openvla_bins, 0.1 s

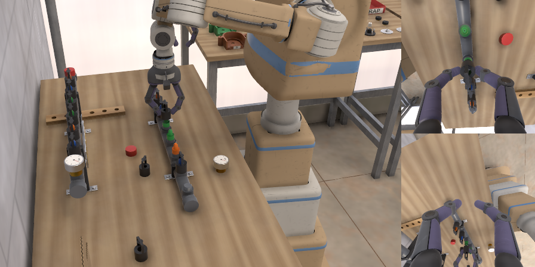R -63 -307 1630, 0 83 56, 99 8 -11, 24, tips 0 -21 146, 0 20 147. L -102 -67 1408, -1 83 56, -98 10 -17, 23, tips 0 19 145, 0 -20 146. Base. Camera 840, 1 -83 -56

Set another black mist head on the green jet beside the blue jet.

128 128 128 128 128 128 49 128 128 128 128 128 128 128 132 130 128 128 128 18 128 128 128 128 128 128 128 128 128
